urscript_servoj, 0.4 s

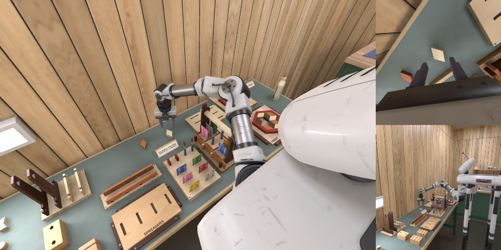R joints 38 114 -122 79 -58 66 59, 840 -54 84, 1 0 -100, -53 -85 0, 54. Torso joints 671. Base. Camera 185 235 809, 58 -38 -72, -57 -82 -4
servoj([0.6598, 1.9928, -2.1264, 1.3773, -1.0094, 1.1592, 1.0321])
rq_move(130)
set_torso([0.671])
set_base([0.000, 0.000, 0.0000])

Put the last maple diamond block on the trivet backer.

servoj([0.6567, 1.9824, -2.1321, 1.3755, -1.0161, 1.1517, 1.0340])
set_base([0.000, 0.000, -0.0001])
